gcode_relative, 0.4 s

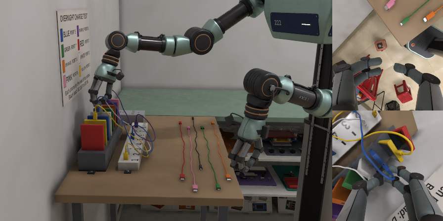R 732 -271 1057, 35 14 -93, 80 47 38, 0, tips 0 -5 143, 12 11 147, -12 -3 143. L 448 240 979, 9 -5 -99, -91 -41 -7, 23, tips 0 20 130, 12 -19 131, -12 -19 130. Base. Camera 999 1000 1398, -37 -89 -27, -92 38 1

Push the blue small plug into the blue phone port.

T1 G91 G1 X-0.8 Y-0.3 Z-8.9 A0.5 B0.1 C0.0 S0.0
T2 G91 G1 X0.0 Y-0.3 Z0.2 A0.0 B0.0 C0.0 S22.4
